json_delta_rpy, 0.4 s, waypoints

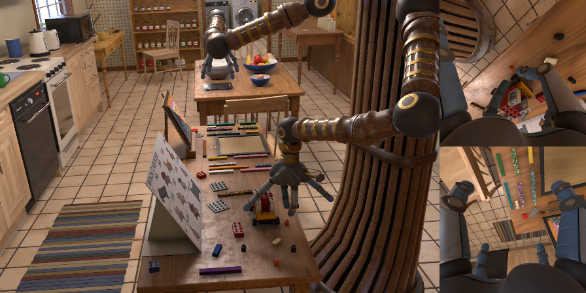R 259 -852 1074, 0 0 -100, 98 18 0, 195, tips 0 -110 179, 109 0 179, 0 109 179, -109 0 179. L 465 155 837, 0 0 -100, 28 96 0, 29, tips 0 24 179, 146 0 158, 0 -24 179, -146 0 158. Base. Camera 1150 1199 1598, -36 -85 -39, -91 41 -4

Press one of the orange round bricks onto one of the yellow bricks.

{"right": {"thumb": {"thumb_x": 0.0, "thumb_y": 0.1, "thumb_z": 0.0}, "index": {"index_x": -0.1, "index_y": 0.0, "index_z": 0.0}, "middle": {"middle_x": 0.0, "middle_y": -0.1, "middle_z": 0.0}, "ring": {"ring_x": 0.1, "ring_y": 0.0, "ring_z": 0.0}}, "left": {"position": {"x": -0.5, "y": -0.7, "z": -3.1}, "rotation": {"roll": 0.0, "pitch": 0.1, "yaw": 0.9}, "thumb": {"thumb_x": 0.0, "thumb_y": 0.1, "thumb_z": 0.0}, "index": {"index_x": 0.4, "index_y": 0.0, "index_z": -0.7}, "middle": {"middle_x": 0.0, "middle_y": 0.4, "middle_z": 0.0}, "ring": {"ring_x": 0.2, "ring_y": 0.0, "ring_z": 0.2}}, "base": {"forward": -0.1, "left": -0.1, "turn_left": 0.0}}
